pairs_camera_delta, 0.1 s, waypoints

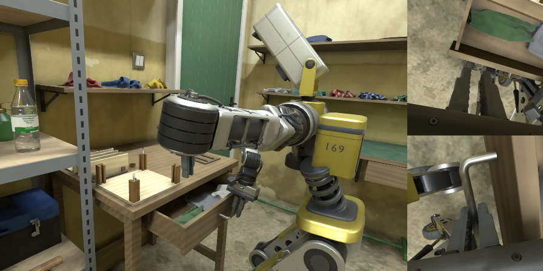R 123 292 870, -25 96 12, -80 -28 53, 10. L -48 112 700, -3 96 27, 51 -21 83, 14. Base. Camera 1182, 6 -97 -22

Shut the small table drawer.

R: position x=-17 y=-3 z=+11 rotation rx=+2.2 ry=-0.1 rz=+3.3 grip=-3 | L: position x=+0 y=+0 z=+0 rotation rx=-0.2 ry=-0.5 rz=-0.7 | base forward=+0 left=+0 turn_left=+0.0
